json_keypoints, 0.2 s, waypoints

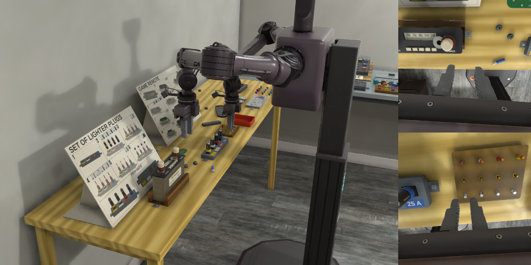R 387 -209 855, 0 0 -100, 1 -100 0, 17. L 400 278 1009, 0 0 -100, -6 -100 0, 32. Base. Camera -217 1651 1661, 35 -85 -40, -92 -39 1
{"right": {"points": [387.8, -209.0, 975.3, 387.3, -190.9, 855.2, 387.7, -227.9, 855.4]}, "left": {"points": [400.2, 277.4, 1128.9, 398.3, 252.0, 1008.8, 401.5, 303.5, 1009.0]}, "base": [0.0, 0.0, 0.000]}

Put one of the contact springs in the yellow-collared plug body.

{"right": {"points": [388.2, -209.9, 957.8, 387.6, -191.8, 837.7, 388.0, -228.8, 837.9]}, "left": {"points": [400.4, 277.3, 1128.9, 398.5, 251.9, 1008.8, 401.7, 303.4, 1009.0]}}
